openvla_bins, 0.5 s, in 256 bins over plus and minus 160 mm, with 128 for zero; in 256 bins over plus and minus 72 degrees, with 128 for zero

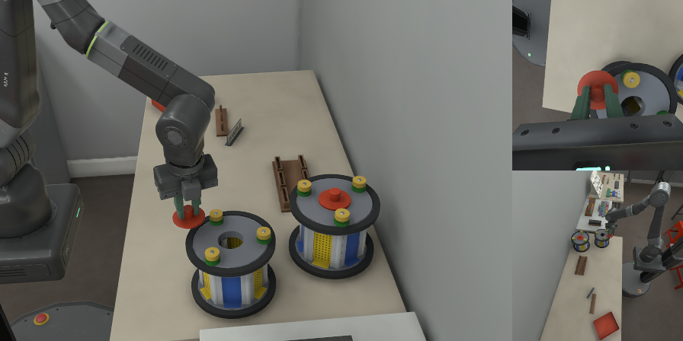R -136 78 1097, -5 70 71, 93 -23 29, 20. Base. Camera 903, -2 -81 -59

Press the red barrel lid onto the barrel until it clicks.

190 133 108 128 128 128 1 128 128 128
